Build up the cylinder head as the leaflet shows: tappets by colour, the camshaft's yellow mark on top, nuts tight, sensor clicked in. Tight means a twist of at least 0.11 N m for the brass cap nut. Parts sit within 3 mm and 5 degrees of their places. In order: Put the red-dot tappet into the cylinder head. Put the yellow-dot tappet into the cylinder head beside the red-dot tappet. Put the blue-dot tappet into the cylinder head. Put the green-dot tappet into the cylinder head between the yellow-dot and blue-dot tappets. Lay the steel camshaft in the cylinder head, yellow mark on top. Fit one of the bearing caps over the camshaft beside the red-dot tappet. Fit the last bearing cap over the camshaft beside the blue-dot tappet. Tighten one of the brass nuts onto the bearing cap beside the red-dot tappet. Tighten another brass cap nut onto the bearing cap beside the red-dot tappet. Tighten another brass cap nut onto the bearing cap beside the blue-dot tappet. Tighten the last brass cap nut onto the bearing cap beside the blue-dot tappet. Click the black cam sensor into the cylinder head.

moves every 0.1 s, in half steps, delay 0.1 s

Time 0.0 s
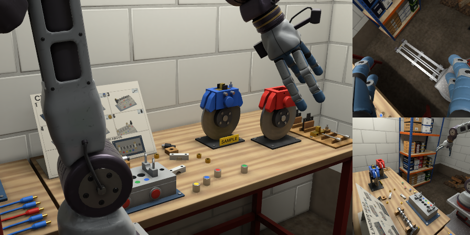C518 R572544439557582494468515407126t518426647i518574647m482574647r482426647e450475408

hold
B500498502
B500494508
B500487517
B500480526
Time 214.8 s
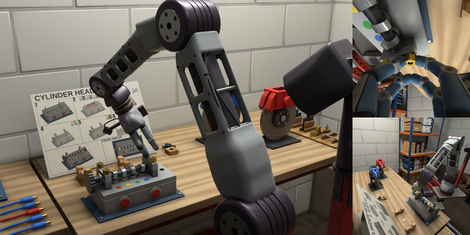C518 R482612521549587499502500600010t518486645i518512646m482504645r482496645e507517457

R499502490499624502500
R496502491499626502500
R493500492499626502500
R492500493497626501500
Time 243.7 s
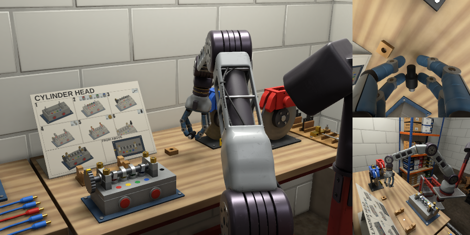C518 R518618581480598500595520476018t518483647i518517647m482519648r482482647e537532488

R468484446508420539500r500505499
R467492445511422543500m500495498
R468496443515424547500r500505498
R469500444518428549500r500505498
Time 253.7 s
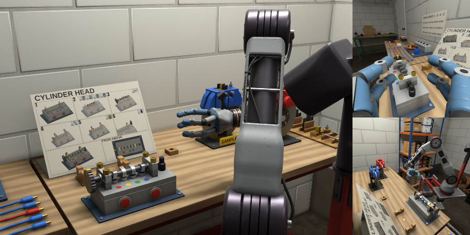C518 R509593524402504481481501598059t519462647i518537647m482538647r482462647e556521473

hold
hold
hold
hold
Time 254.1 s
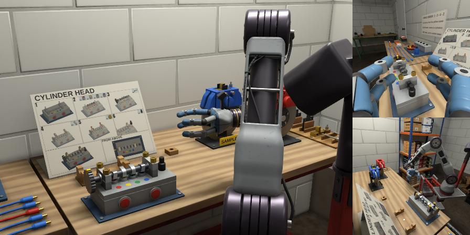C518 R509593524402504481481501598059t519462647i518537647m482538647r482462647e556521473

hold
hold
hold
hold
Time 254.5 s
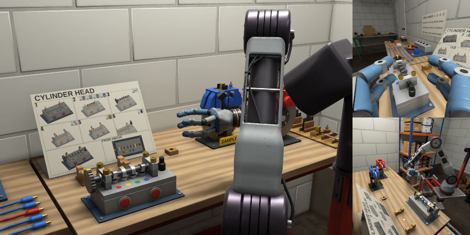C518 R509593524402504481481501598059t519462647i518537647m482538647r482462647e556521473

done
